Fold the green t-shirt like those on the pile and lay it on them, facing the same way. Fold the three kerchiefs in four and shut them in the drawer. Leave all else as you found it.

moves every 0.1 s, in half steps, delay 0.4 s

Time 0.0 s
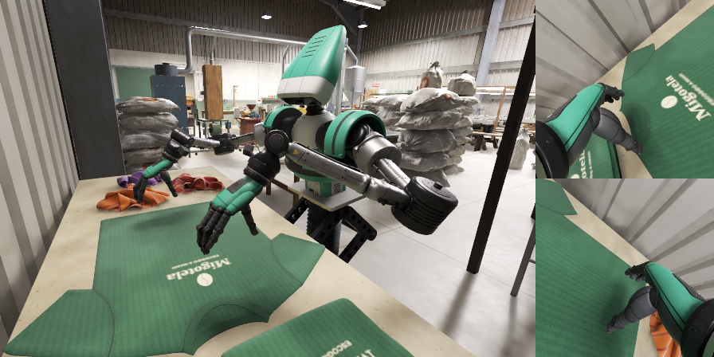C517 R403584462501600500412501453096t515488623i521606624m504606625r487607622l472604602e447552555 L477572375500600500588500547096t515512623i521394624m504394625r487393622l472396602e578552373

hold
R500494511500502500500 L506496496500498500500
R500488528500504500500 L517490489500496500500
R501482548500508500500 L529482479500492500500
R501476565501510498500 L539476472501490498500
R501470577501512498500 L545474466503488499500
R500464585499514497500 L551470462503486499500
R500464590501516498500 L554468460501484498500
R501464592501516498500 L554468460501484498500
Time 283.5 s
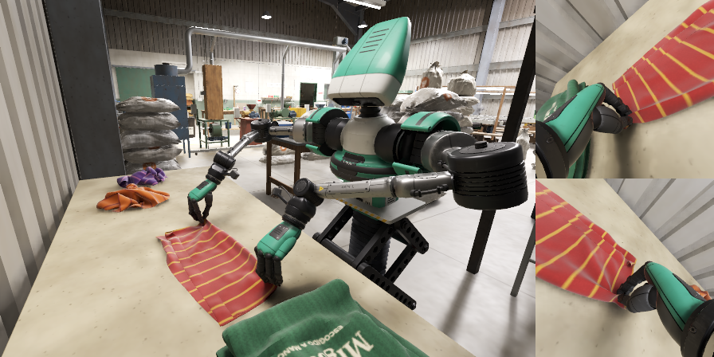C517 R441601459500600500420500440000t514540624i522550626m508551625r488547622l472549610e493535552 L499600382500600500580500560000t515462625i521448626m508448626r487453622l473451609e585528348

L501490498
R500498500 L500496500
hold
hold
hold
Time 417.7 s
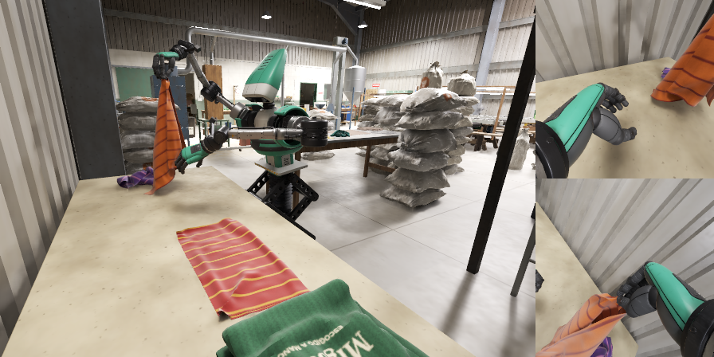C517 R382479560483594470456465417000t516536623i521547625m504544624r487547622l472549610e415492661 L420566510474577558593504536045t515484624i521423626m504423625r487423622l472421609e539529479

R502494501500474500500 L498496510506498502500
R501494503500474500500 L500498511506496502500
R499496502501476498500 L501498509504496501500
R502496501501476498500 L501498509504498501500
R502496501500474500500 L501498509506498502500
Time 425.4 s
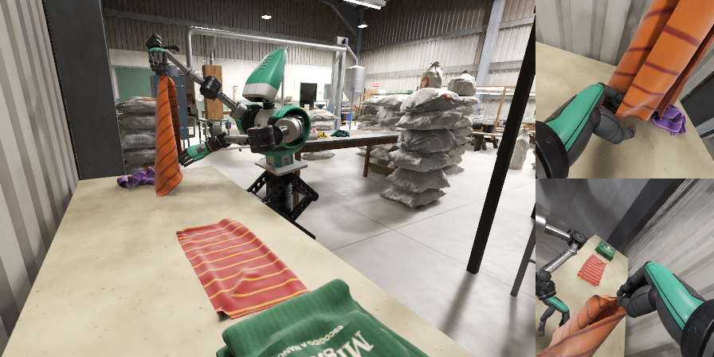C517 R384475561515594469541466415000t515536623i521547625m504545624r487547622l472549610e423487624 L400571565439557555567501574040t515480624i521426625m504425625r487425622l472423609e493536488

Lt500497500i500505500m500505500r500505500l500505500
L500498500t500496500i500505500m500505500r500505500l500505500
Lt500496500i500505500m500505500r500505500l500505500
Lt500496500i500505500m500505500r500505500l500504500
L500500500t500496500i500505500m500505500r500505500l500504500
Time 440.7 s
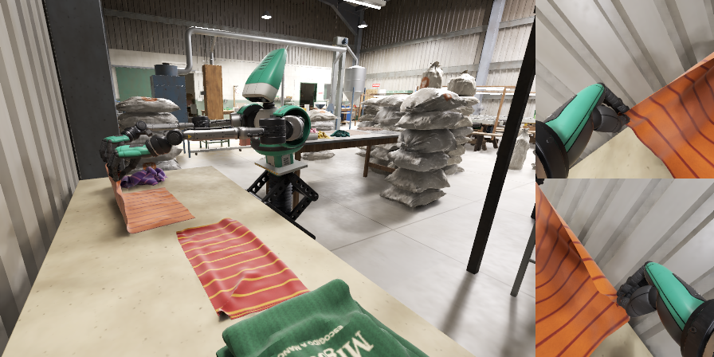C517 R326569531479589459458454422000t516536623i521548625m504544624r487547622l472549610e406538627 L380561452453588491584547527000t511456623i521451625m506448627r487454622l472451609e505527483

R537514527508500497500 L535532522
R539516526507500498500e489484556 L535532520
R538516525505500498500 L535532522
R535518526506500496500 L535532522
R532518523506500496500 L535526522e533508498
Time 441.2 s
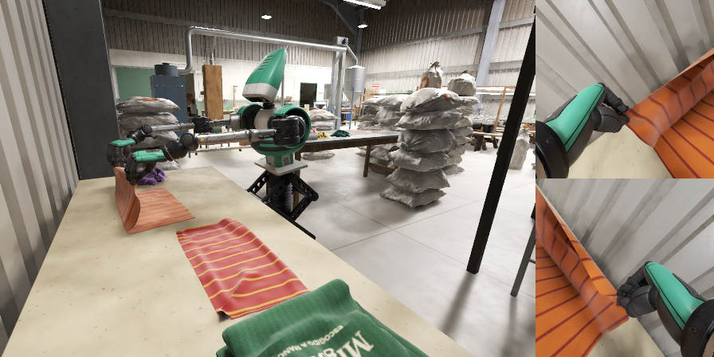C517 R333574536481591464458459419000t516536623i521548625m504545624r487547622l472549610e403538639 L390568458454588491584547527000t511456623i521451625m506448627r487454622l472451609e516529480

R532520523506500496500 L534526524e530508499
R532520523508500497500 L534526524e532512499
R532522523508500497500 L535528522e532514499
R530522522506500496500 L535528522e530514501
R530524522506500496500 L532528523e533514502
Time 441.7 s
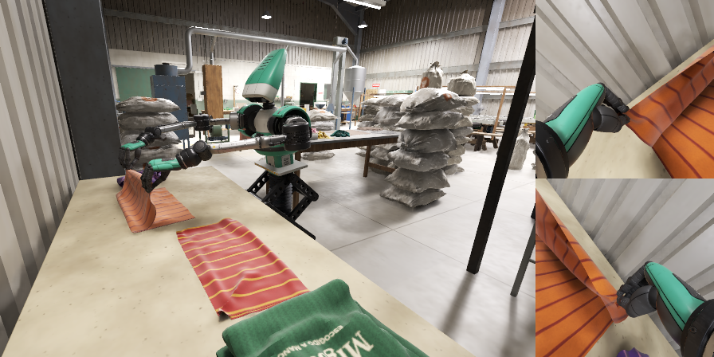C517 R342579542483593468456464417000t516536623i521548625m504544624r487547622l472549610e402535650 L399575464454588491584547527000t511456623i521451625m506448627r487454622l472451609e526532479

R532524523508500497500 L533528521e529510502
R532526523508500497500 L533530521
R530524522506500496500 L533530521
R533526521508500495500 L533530521
R532528523508500495500 L532530523
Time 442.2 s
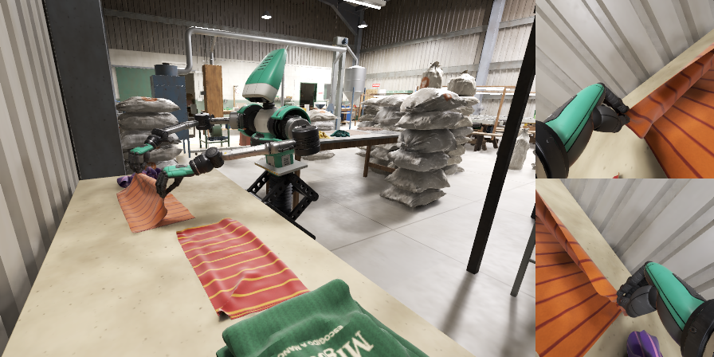C517 R350585548486596474455471415000t516536623i521548625m504545624r487547622l472549610e403535657 L408583471454588491584547527000t511456623i521451625m506448627r487454622l472451609e534536479

R532528523508500495500 L532530523
R532528523510500495500e503496516 L533530521
R531530520510500495500e502496511 L529532520
R528530517508500495500e502500507 L526534516
R521532512508500495500 L523534513
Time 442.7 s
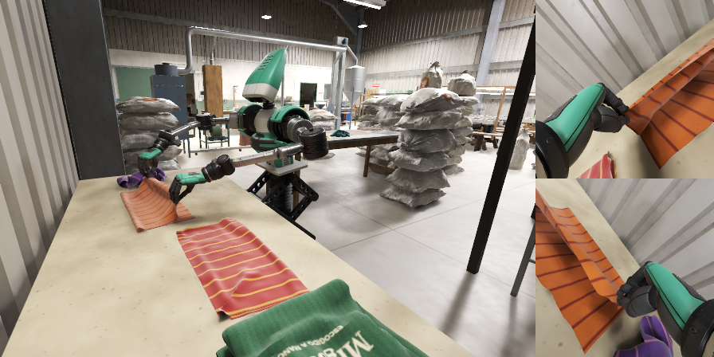C517 R359592553490598481454478414000t516536623i521548625m504545624r487547622l472549610e403535662 L416592477454588491584547527000t511456623i521451625m506448627r487454622l472451609e541538480

R515532510510500495500 L518534509
R512528507508500497500 L513528505
R507522503505500498500 L507522503
R504512501 L504512501
hold
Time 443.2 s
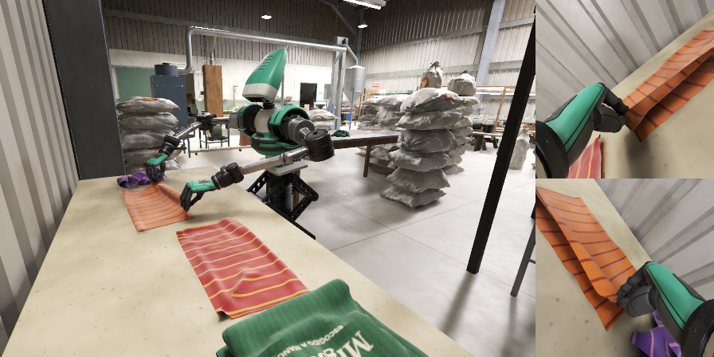C517 R365601558494599489454488412000t516536623i521548625m504545624r487547622l472549610e404536663 L423601481454588491584547527000t511456623i521451625m506448627r487454622l472451609e545540481

hold
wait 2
R501502503 L504500501
R503504503 L509502504
R507506505 L512502507
R508506507 L516502508
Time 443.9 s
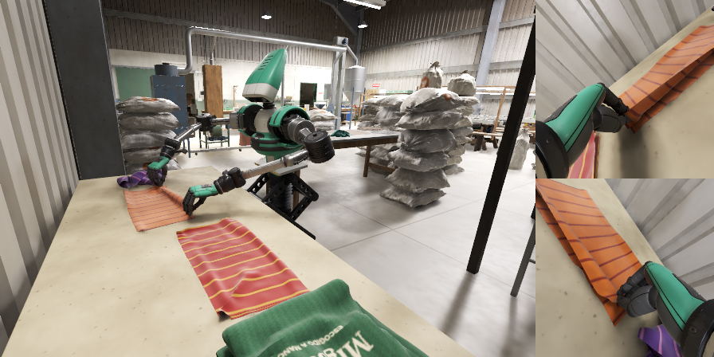C517 R367604558495600492454490412000t516536623i521548625m504545624r487547622l472549610e404537662 L424604482454588492584547527000t511456623i521451625m506448627r487454622l472451609e545541481

R510508508 L517504511
R508508507 L515504510
R506506507 L512504507
R504506506 L511504504
hold
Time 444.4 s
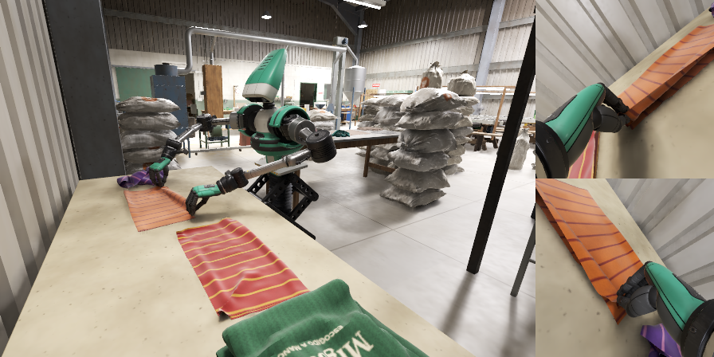C517 R368606559495600491454490412000t516536623i521548625m504545624r487547622l472549610e404537664 L427604484454588491584547527000t511456623i521451625m506448627r487454622l472451609e547541482

hold
hold
hold
hold
Rt503527486i498483491m501495496r500503500l499502500 Lt508469483i498518491m499512493r500497500l499497501
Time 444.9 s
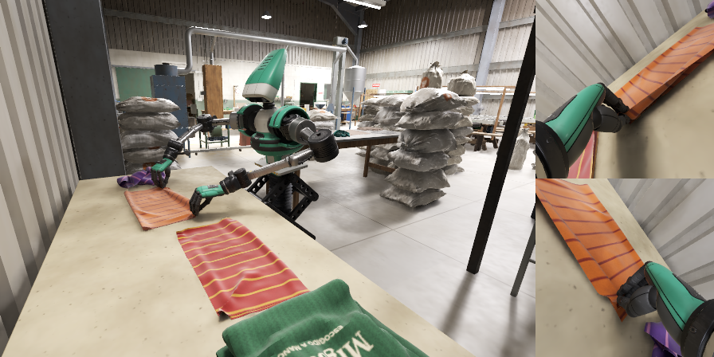C517 R369607560496600491453490412000t516536623i521548625m504545624r487547622l472549610e404538665 L429605485454588492584547527000t511456623i521451625m506448627r487454622l472451609e549540482

Rt501510495i500504500m500510500r499511501l498513501 Lt505490495i499500499m499497499r499489501l498489502
Rt500489501i500521501m500526502r498528502l499525501 Lt504517501i500480501m500478501r499471502l498478501
Rt499479502i500525500m501530502r499526500l501526500 Lt505528502i500476501m500477499r499474500l500477500
Rt499475503m501521500r501518499 Lt505531501i500477499m501481498r501482499
Rt499487501i500512499m501510499r502507498l502508498 Lt501516500r501493498l501491499
Li500495499l501494499
Ri500502500 Ll501496499
hold
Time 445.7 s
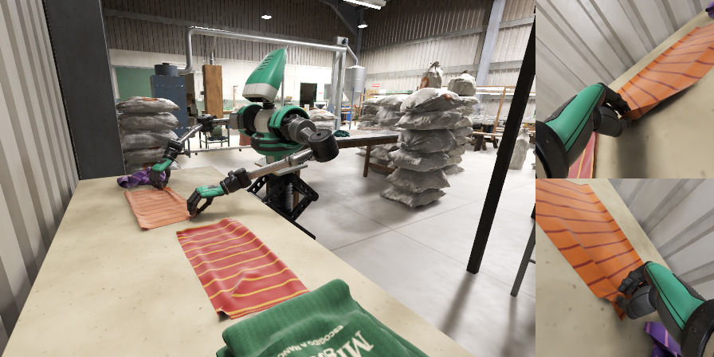C517 R369607560495600492453491412032t515524624i521570626m503571626r486573623l471575610e404538665 L429605485454588491584546527029t515474625i521431626m503428626r486427623l471428610e549540482

Lt499500500
hold
Lt499500500
Lt499500501
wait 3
Lt500501500
hold
hold
